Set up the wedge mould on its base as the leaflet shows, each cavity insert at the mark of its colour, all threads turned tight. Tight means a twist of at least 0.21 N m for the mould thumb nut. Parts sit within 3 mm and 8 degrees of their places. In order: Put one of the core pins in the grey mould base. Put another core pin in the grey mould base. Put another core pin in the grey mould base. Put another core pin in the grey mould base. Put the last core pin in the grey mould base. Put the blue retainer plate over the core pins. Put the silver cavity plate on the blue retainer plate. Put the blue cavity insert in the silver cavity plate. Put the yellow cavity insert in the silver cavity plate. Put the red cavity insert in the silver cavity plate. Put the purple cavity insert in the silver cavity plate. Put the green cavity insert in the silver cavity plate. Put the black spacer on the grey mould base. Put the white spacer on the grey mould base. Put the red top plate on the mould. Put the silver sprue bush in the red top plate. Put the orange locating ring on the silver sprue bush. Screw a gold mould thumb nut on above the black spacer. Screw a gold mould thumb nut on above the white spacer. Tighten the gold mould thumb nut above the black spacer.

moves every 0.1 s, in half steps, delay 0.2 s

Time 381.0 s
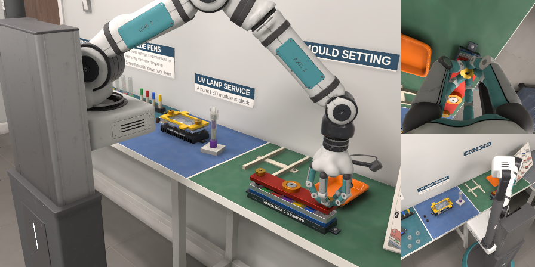C522 R587640480501600501402501482017t500482645i511488643m515505643r492514644l483505643e510512497

R498496500500502500500m483495492
Rt500512493i489512492r506483490l517494492
hold
R498498502500498500500t500510495i491509494m490494494r505487493l513499494
R498498502500490500500t500504498i497504498m495499498r502495497l505498498
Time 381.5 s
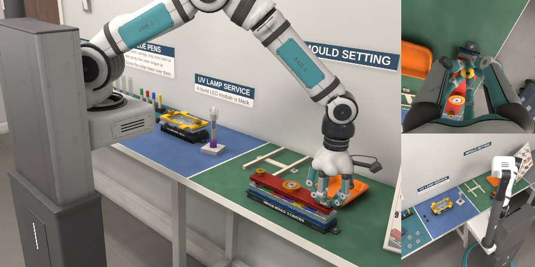C522 R587640480500600501401500488020t500481646i512488644m516506644r493517645l482504644e510512497

R496498501500480500500t500501500i500501500m499500500r500499500l501499500
R496498501498474500500t500500499i500500499m499500500r500499500l501499500
R496498501500468500500t500500499i499500499r501499499l501499499
R498498502500448500500t500500499i499501499m499500499r501499499l501499499
R498498500500428498500t500499499i500500498m499501498r500501498l499499498
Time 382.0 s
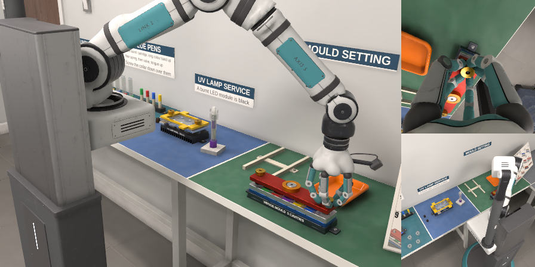C522 R587640480500600501405500468026t500478647i517487645m519508645r491519647l479503645e510512497

R498496502500420498500t500495499i505500499m501507499r496504499l496496499
R498496502500424500500t500494499i508502500m501509500r494505499l494494500
R498496500500452500500t500495500i509504502m501511501r494503501l495491502
Rt500498501i505503502m498508502l498493502
Rt500500501i502502501
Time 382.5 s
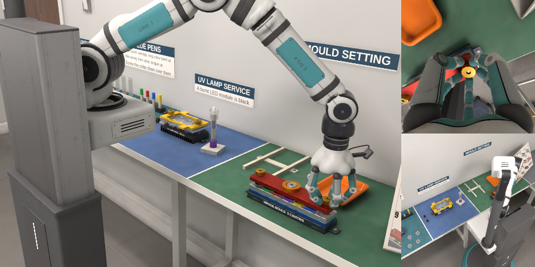C522 R587639480500600501442501419038t500472646i524489645m519518645r486523645l474497645e510512497

Rl500498501
Rt500501500m499500500r500499500l501499500
Rt500505500i496502500m497497500r502496500l504500500
Rt500505500l505501500
Rt500505500i496502500m497497500r502496500
Rt500505500i496502500m497496500r503496500l505501500
